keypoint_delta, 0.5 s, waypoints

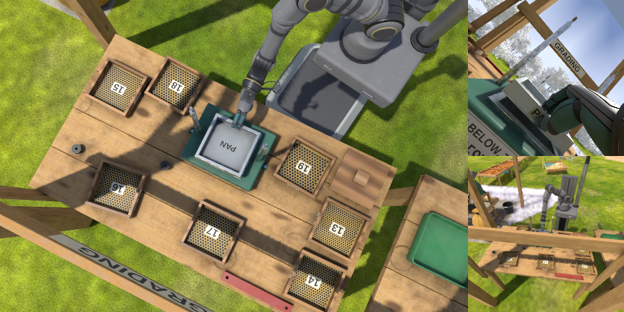R 29 1178 280, -29 75 -59, -34 -66 -67, 8, tips 13 30 104, 17 50 105, 4 51 105. Base. Camera 1276, 1 99 15, 100 -1 0

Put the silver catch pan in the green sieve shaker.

R509518509485481482491489496t502512496i499491497m500493497 B500500500
